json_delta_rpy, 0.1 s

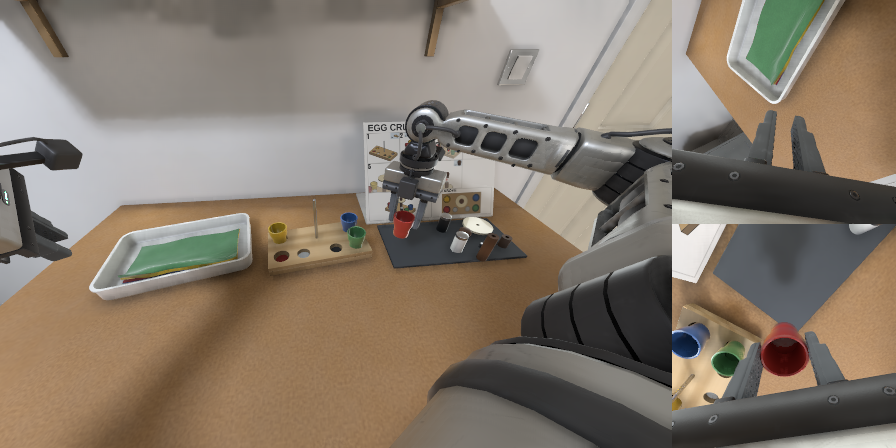R 358 -420 126, 0 0 -100, -92 -38 0, 46. L 521 135 221, 50 0 -87, -87 0 -50, 18. Base. Head -35 38. Camera 110 -50 432, 64 -46 -61, -58 -81 0

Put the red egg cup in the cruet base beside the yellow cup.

{"right": {"position": {"x": 5.3, "y": 12.5, "z": 3.7}, "grip": 0.40}}
